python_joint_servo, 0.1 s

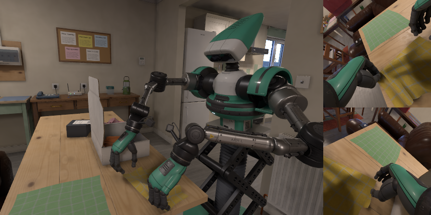R joints 101 10 -110 68 79 -54 61, 610 39 839, -19 5 -98, 98 13 -18, 32, tips 15 23 124, 21 70 125, 4 70 126, -13 71 122, -28 72 109. L joints 57 53 -52 97 56 -70 39, 567 239 834, -17 -12 -98, -98 0 18, 0, tips 16 -48 121, 16 -60 126, 3 -55 124, -12 -51 121, -28 -53 109. Torso joints 221. Base. Camera 796 638 1205, -47 -86 -21, -88 47 3
right.servo_j([1.768, 0.174, -1.922, 1.187, 1.371, -0.938, 1.056])
right.gripper.move(0.032)
right.move_thumb(0.015, 0.023, 0.124)
right.move_index(0.021, 0.070, 0.125)
right.move_middle(0.004, 0.070, 0.126)
right.move_ring(-0.013, 0.071, 0.122)
right.move_little(-0.028, 0.072, 0.109)
left.servo_j([1.001, 0.925, -0.905, 1.686, 0.981, -1.218, 0.674])
left.gripper.move(0.000)
left.move_thumb(0.016, -0.048, 0.121)
left.move_index(0.016, -0.060, 0.126)
left.move_middle(0.003, -0.055, 0.124)
left.move_ring(-0.012, -0.051, 0.121)
left.move_little(-0.028, -0.053, 0.109)
torso.move(0.221)
base.move(0.000, 0.000, 0.000)

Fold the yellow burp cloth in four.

right.servo_j([1.812, 0.195, -1.953, 1.278, 1.299, -0.935, 1.188])
right.gripper.move(0.031)
right.move_ring(-0.013, 0.070, 0.122)
right.move_little(-0.027, 0.073, 0.109)
left.servo_j([1.002, 0.927, -0.904, 1.689, 0.982, -1.219, 0.675])
left.move_thumb(0.019, -0.072, 0.106)
left.move_index(0.019, -0.037, 0.116)
left.move_middle(0.004, -0.047, 0.120)
